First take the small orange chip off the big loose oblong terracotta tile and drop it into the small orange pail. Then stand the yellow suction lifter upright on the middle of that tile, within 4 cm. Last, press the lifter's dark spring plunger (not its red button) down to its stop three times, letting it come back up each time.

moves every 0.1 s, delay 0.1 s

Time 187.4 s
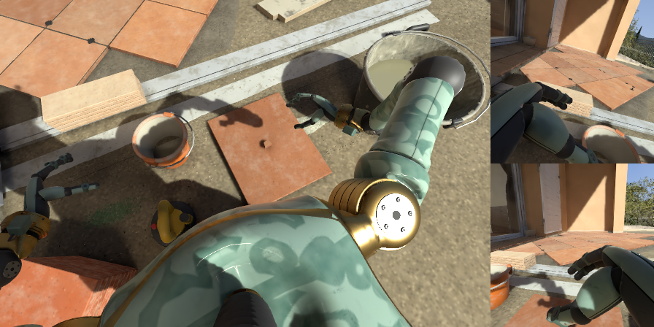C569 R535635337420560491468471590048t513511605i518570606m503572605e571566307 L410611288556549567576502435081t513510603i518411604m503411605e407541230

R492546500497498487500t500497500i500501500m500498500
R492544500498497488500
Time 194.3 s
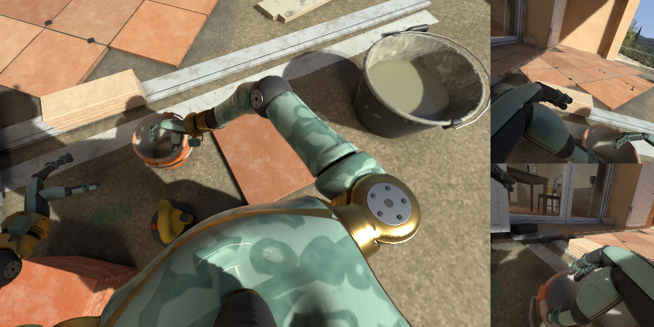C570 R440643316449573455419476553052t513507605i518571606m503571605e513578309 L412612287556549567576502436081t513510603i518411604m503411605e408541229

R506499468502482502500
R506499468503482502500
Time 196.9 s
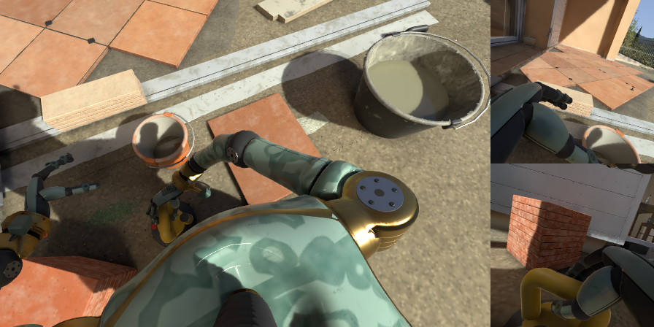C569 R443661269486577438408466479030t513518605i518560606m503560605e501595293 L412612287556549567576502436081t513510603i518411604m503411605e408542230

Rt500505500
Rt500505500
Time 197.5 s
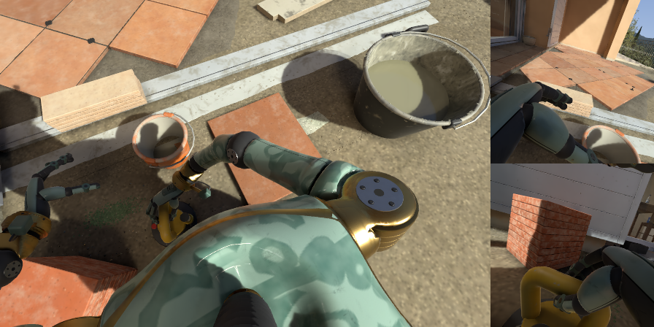C569 R443662269486577438408466479025t513524605i518561605m503562605e501596293 L412612287556549567576502436081t513510603i518411604m503411605e408542230

Rt503527488i499480494m500490497
hold
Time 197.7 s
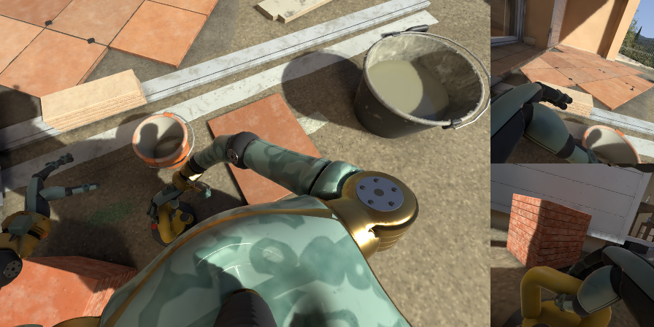C569 R443662269486577438408466479022t513525604i518560605m503559605e502596292 L412612287556549567576502436081t513510603i518411604m503411605e408542230

Rt503523491i500482495
Rt502518493i500485496m501495499
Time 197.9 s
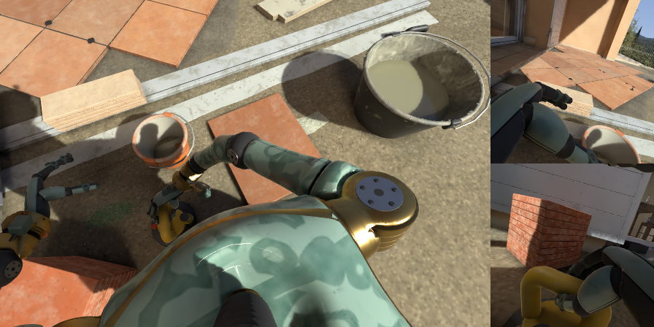C570 R443662269486577438408466479021t513526604i518560605m503558604e502596292 L412612287556549567576502436081t513510603i518411604m503411605e409542230

R500498500
R500498499
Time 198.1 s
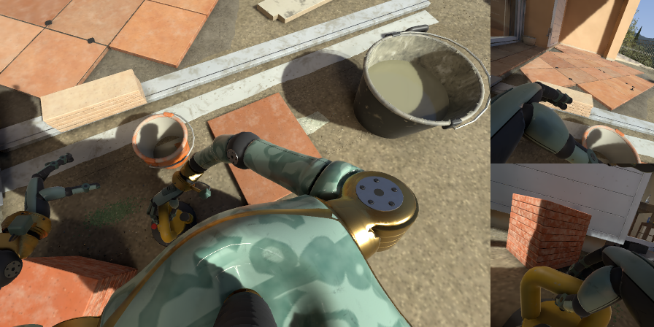C570 R443662269486577438408466479021t513525604i518560605m503558605e502596292 L412612287556549567576502436081t513510603i518411604m503411605e409541230

Rt502519493i499486496
hold
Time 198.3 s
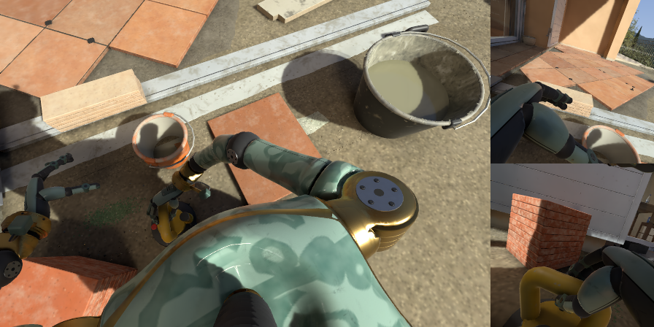C570 R443662269486577438408466479021t512525604i518559605m504558605e502596292 L412612287556549567576502436081t513510603i518411604m503411605e409541230

hold
R501494501t503519493
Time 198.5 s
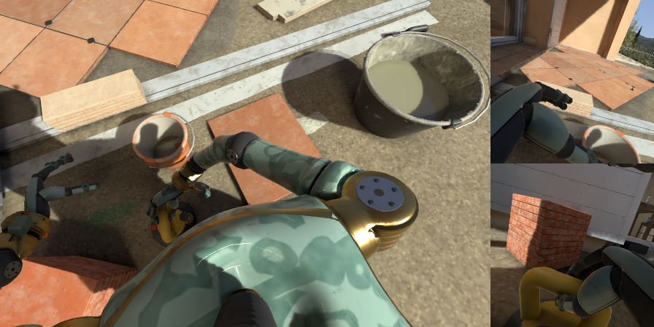C570 R443662268486577438408466479021t512525604i518559605m504558605e502596292 L412612287556549567576502436081t513510603i518411604m503411605e409541230

R503489503
R509482509500502501500t504521493i499486496e509480522
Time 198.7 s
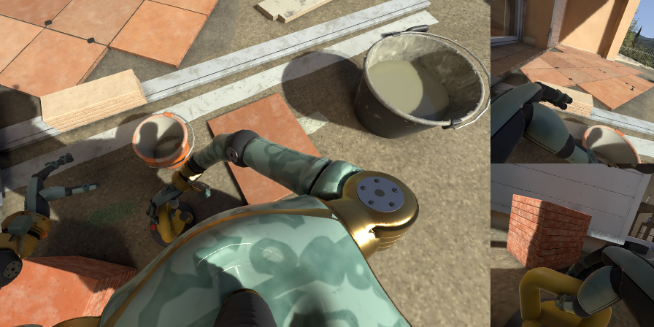C570 R443660269486577438408466479021t511525604i518559605m504558605e501595293 L412612287556549567576502436081t513510603i518411604m503411605e409541230

R517477515500504501500t505524491i499484495m500494497e516473530
R527473523499506500500t506526489i499482494m500493497
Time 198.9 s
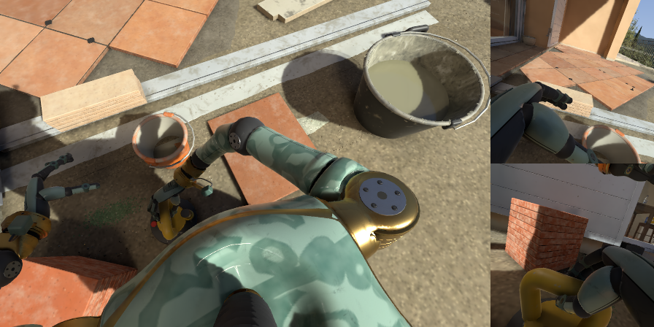C570 R446657271484577439408466481021t511525604i518559605m504558605e503591297 L412612287556549567576502436081t513510603i518411604m503411605e409541230

R535477529499509500500t506527488i499481494m500492497
R539484532500511500500
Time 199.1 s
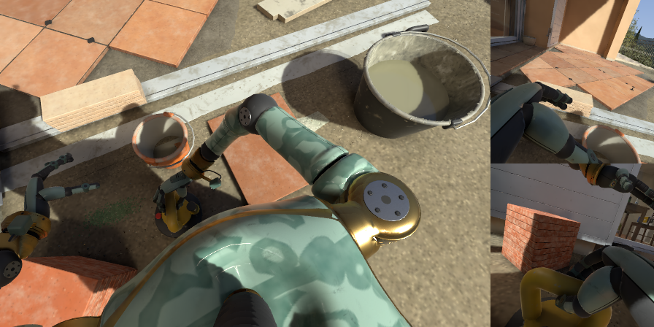C570 R452651277481577439407466486021t512525604i518559605m503558605e508583304 L412612287556549567576502435081t513510603i518411604m503411605e409541229

R540491533500513500500
R541495534500513500500
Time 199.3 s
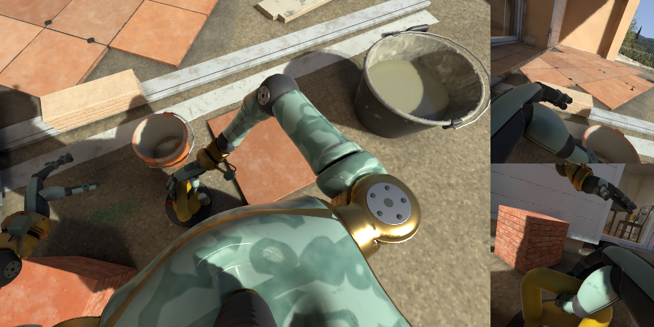C570 R458649282477577441406466492021t512525604i517559605m503557604e516578310 L412612287556549567576502436081t513510603i518411604m503411605e409541229

R542498534500513500500
R543500534499514500500
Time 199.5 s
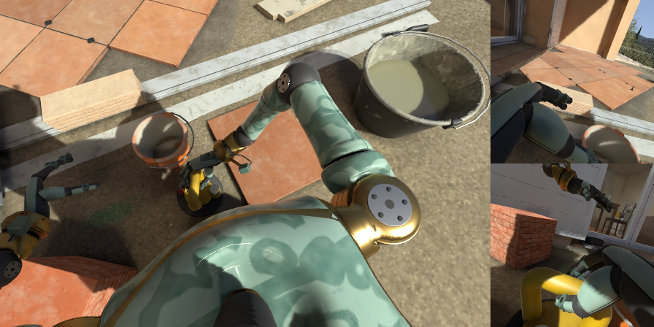C570 R468648291469577445406465504020t513525604i517559605m503557604e525576314 L412612287556549567576502436081t513510603i518411604m503411605e408541229

R542500535499514499500e539498505
R542500535500514499500e536500503
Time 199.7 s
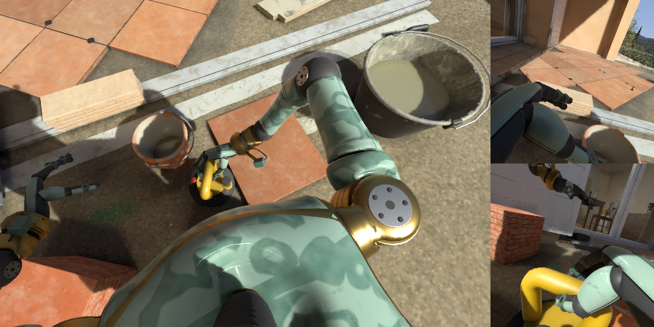C570 R477648299463577448407465514021t513525604i517559605m503557604e533575316 L411612287556549567576502436081t513510603i518411604m503411605e408541229

R543501534500514500500e532499500
R543501534500514500500e529499498
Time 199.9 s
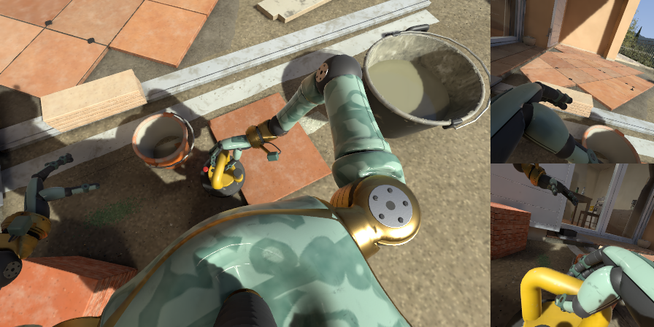C570 R486648306458577452409465524021t513525604i517559605m503557604e541574316 L411612287556549567576502436081t513510603i518411604m503411605e408542229

R542500535500514499500e526501497
R542500534500513499500
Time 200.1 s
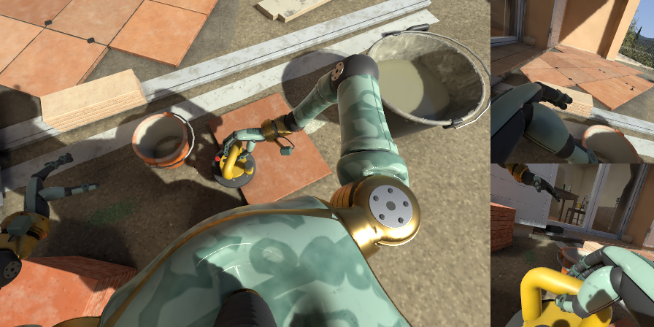C570 R494648314453577457413465534021t513525604i517559605m503557604e548574316 L411612287556549567576502436081t513510603i518411604m503411605e408541229

R543500534500513499500
R542503534500513499500
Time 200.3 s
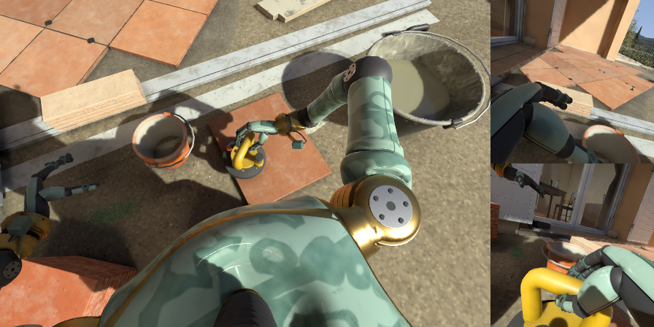C570 R503648321449577461416465542021t513525604i517559605m503557604e553574315 L411612287556549567576502436081t513510603i518411604m503411605e408541229

R540506532500513499500
R534510528500510499500
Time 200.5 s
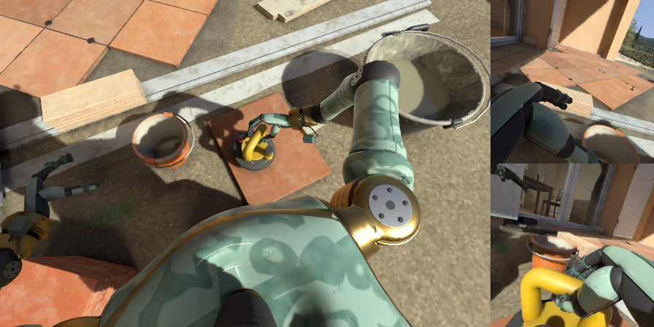C570 R509648327446577465419466548021t513525604i517559605m503557604e557575314 L411612287555549567576502436081t513510603i518411604m503411605e408541229

R527514522500506499500
R517515513500503500500
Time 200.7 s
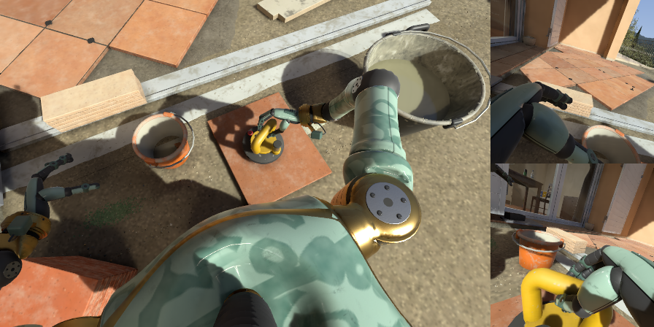C569 R518651334443577470424466556020t513525604i517559605m503557604e558578312 L410612287556549567576502435081t513510603i518411604m503411605e407541230

R508514505
R503510501
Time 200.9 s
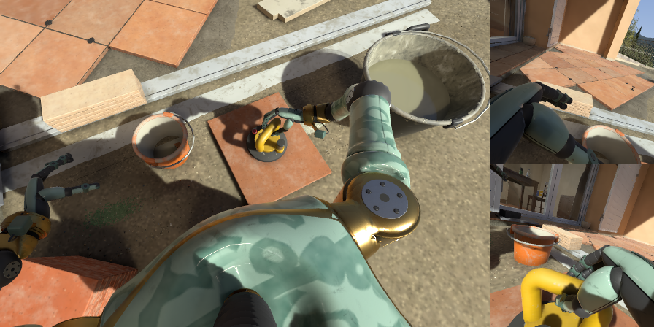C569 R520654336443577471425466557020t513525604i517559605m503557604e557584311 L410612287556549567576502435081t513510603i518411604m503411605e407541230

R501505501
hold
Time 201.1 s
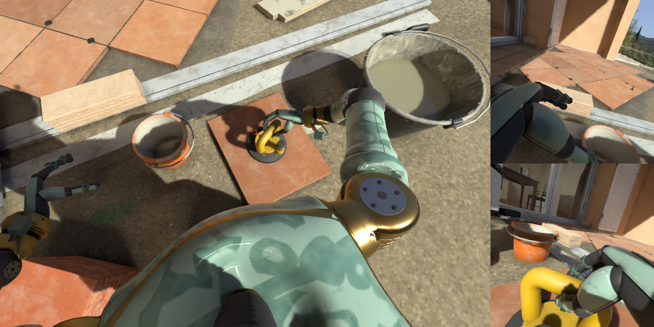C569 R521656336442576471425465557020t513525604i517559605m503557605e556587310 L410612287556549567576502435081t513510603i518411604m503411605e407541230

hold
Rt503520493i500485496m500495498
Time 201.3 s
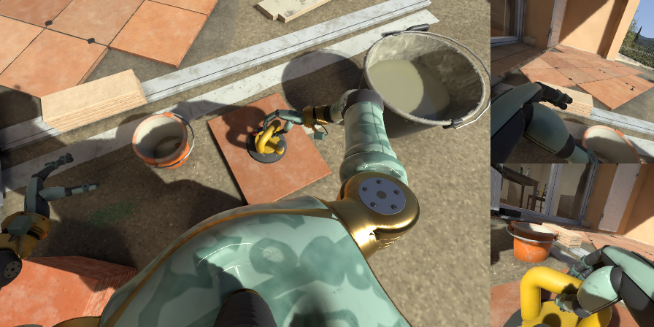C570 R521657337443577471425465556020t513525604i517559605m503557605e557588311 L411612287555549567576502436081t513510603i518411604m503411605e408542229

Rt501507498i500495499m500498499
Rt500499500i500501500m500501500
R501499500t500498500i499502500m500502500
R502495499t500497500i500503500m500503500
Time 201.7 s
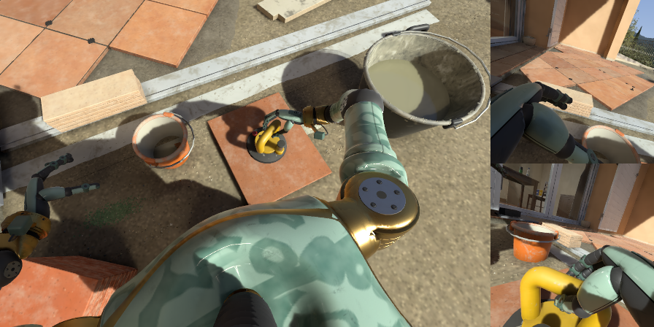C570 R521657337443577471425466556023t513524604i518560605m503558605e557588311 L411612287555549567576502436081t513510603i518411604m503411605e408542229

R503491498t500496500i500504500m500504500
R504487496t500492500i500505500m500506500
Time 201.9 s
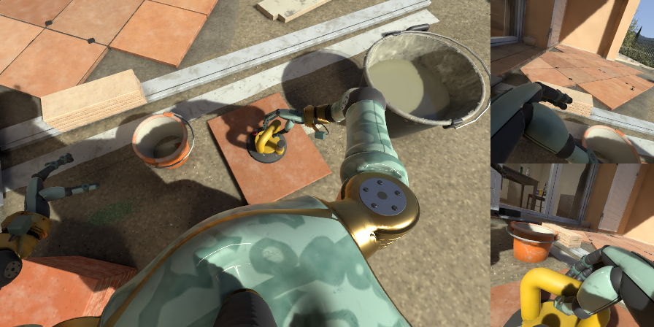C570 R522655337443577471425466557027t513522604i517563605m503561605e557587311 L411612287555549567576502436081t513510603i518411604m503411605e408542229

R506484495i500502500m500506500
R507486495i500499500m500502500e512482498
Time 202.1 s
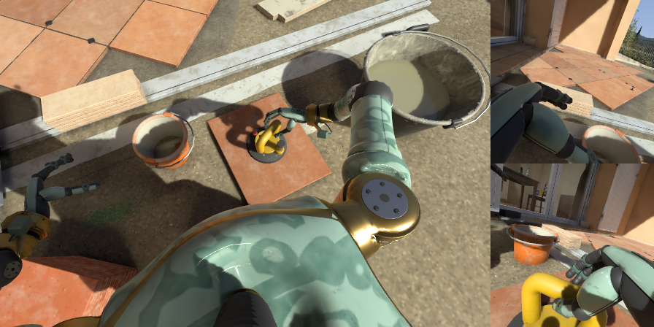C570 R523653336443577471425466557032t513520604i518565605m503563605e559584312 L411612287555549567576502436081t513510603i518411604m503411605e408542229

R506490495t500498500m500498500
R503495497500500500500
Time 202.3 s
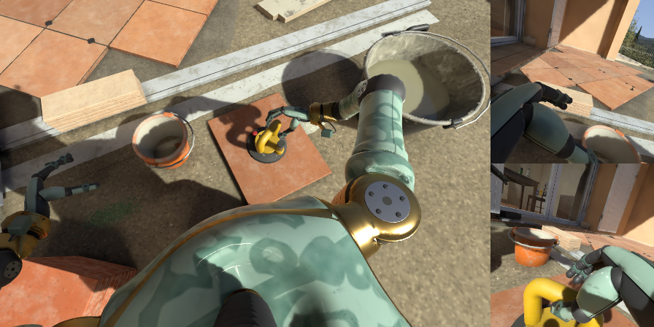C570 R524650335443577471425466557038t513515604i517565605m503566605e562580312 L411612287555549567576502436081t513510603i518411604m503411605e408542229

hold
hold
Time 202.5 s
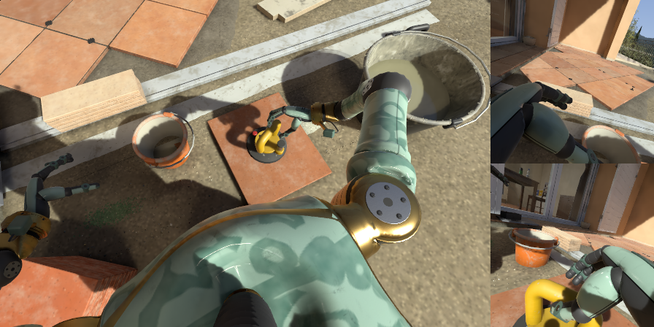C570 R525649335443577471425466557037t513515604i517564605m503564605e563578311 L411612287555549567576502436081t513510603i518411604m503411605e408542229

hold
hold
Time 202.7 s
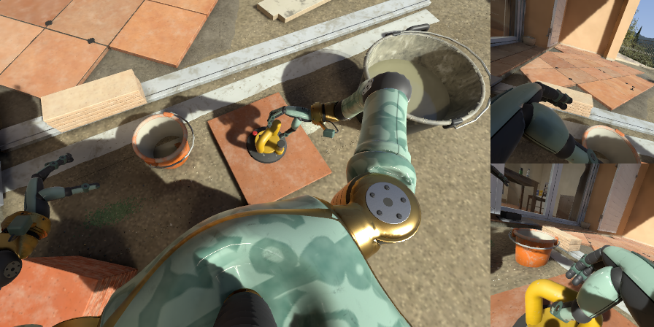C570 R525649335443577471425466557036t513515604i517564605m503563605e563578311 L411612287555549567576502436081t513510603i518411604m503411605e408542229

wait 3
R504501496498502500500t500508500i500491500m500492500
R509503491495504500500t500512500i500488500m500489500
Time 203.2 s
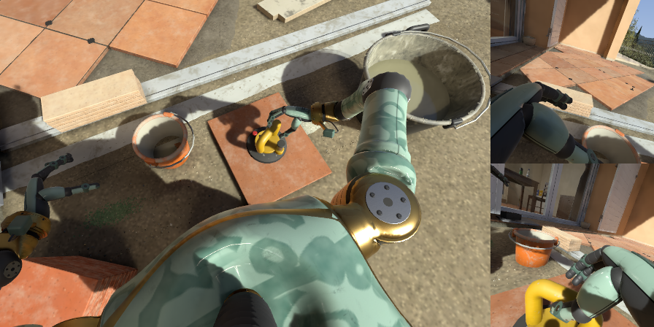C570 R525649335443577471425466557036t513515604i517564605m503563605e563578311 L411612287555549567576502436081t513510603i518411604m503411605e408542229

R514507485492507500500t500511500i500487500m500488500
R517512482490508500500i500494500m500495500
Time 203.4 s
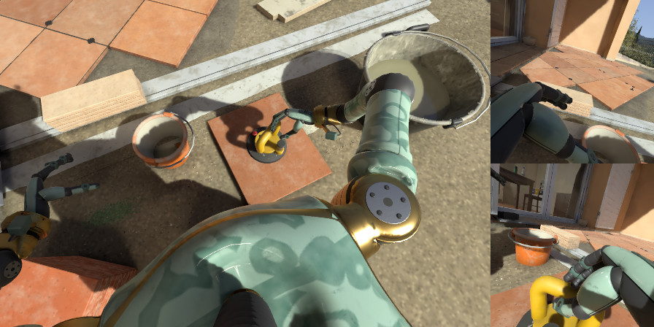C570 R527650332442575470428469561020t513523604i517555606m503555605e564578311 L411612287555549567576502436081t513510603i518411604m503411605e408542229

R515518485491507500500i500496500m500496500
R510521491494505500500t500503500
